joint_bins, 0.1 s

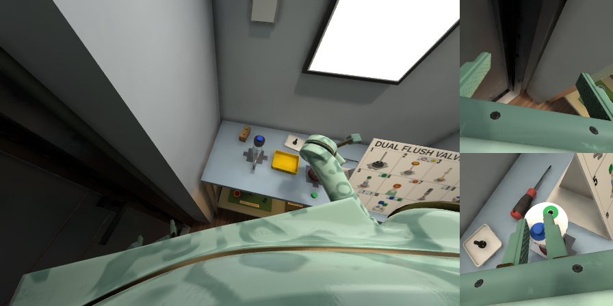R joints -11 21 0 125 16 -128 -61, 311 -458 180, 19 -74 -64, -97 -24 -1, 20. L joints -43 19 -23 113 -52 -48 -83, 211 242 24, 76 20 -61, 25 -97 0, 110. Torso joints 497. Base. Camera 92 -15 671, 53 -11 -84, -21 -98 0

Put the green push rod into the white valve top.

130 122 125 134 126 120 127 46 128 128 128 128 128 128 128 255 128 128 128 128
